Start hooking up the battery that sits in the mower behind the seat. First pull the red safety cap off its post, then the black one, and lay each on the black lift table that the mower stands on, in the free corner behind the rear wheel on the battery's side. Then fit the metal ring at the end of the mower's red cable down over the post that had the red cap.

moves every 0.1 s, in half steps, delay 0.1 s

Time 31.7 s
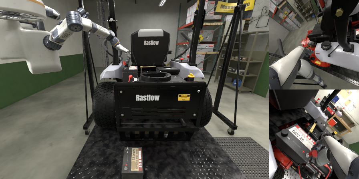C519 R479529504499600500599500516019t515530624i521563626m504565625r488558622l472561609e415466446 L401476578501600500429500430096t515512623i521394624m504394625r487393622l472396602e323449587

R490500483t501513496
R478500468t501515495i499490497
R474502464t502516495e485554445
R475502465t502518494i499488497m500494498e489576448
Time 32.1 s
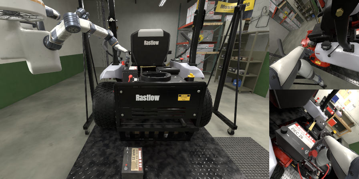C519 R475529498500600500599500516019t515531624i521563626m504566625r488558622l472561609e413473438 L401476578501600500429500430096t515512623i521394624m504394625r487393622l472396602e323449587

R476502467t502522492i499486495m500493497e490596456
R477500471499498498500t503524491i499485495m500492497
R473498471i500484494e490654489
R465500459e479644503
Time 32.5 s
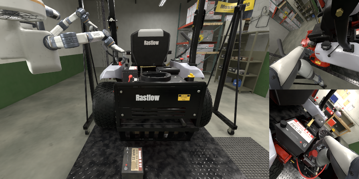C519 R470528492501600501599499516018t515532624i521563626m504566625r488558622l472561609e411500431 L401476578501600500429500430096t515512623i521394624m504394625r487393622l472396602e323449587

R459504440498500501500i499485495
R454504431
R447510421t502522492e442572485
R440518415e424556469
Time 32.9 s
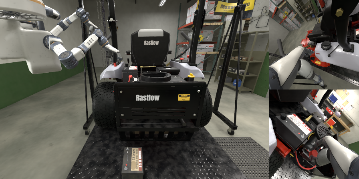C519 R460530477500600501599499516018t515532624i521563626m503566625r488558622l472561609e401522430 L401476578501600500429500430096t515512623i521394624m504394625r487393622l472396602e323449587

R438528414t502521492i499486495e411538460
R440536420t502520493e400524456
R441546426e387512458
R444554433t502517495i500488496m501494498e383514473
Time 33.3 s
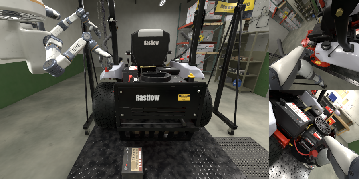C519 R447538459500600500599499516018t515531624i520563626m503566625r488558622l472561609e379529422 L401476578501600500429500430096t515512623i521394624m504394625r487393622l472396602e323449587

R447564439501498502500t501513496i500490497m501495498e387524494
R451574448e393532513
R455582457500500500500e397528522
R461590468t501515495e403500510
